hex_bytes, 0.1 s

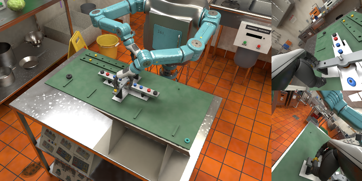R 23 870 1117, 0 100 -3, 72 -2 -70, 3, tips 18 33 106, 19 58 108, 7 45 63. L -54 870 931, -1 100 0, 100 1 1, 48, tips 15 -15 124, 21 -78 125, 4 -78 125. Base. Camera 978, 1 70 72, 100 -1 0

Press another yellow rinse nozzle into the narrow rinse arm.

804801826800800800FFF8008008008008008008008008008008008008008008007EC800800800800800800800800800800800800
